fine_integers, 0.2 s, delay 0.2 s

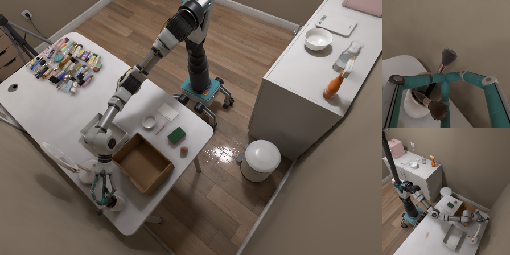R 208 -1099 66, 35 -78 -52, -92 -40 -2, 1, tips 0 -9 197, 6 1 198, -5 1 197. Base. Camera 708 -898 1048, -33 31 -89, 82 56 -11
20834,-109904,6593,19657,-13032,11237,52,0,-858,19711,620,114,19772,-505,69,19721,0,0,0

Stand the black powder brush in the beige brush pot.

20796,-109948,6590,19655,-13034,11236,2631,0,-2002,19974,1647,1009,19985,-1625,957,19948,0,1,-2
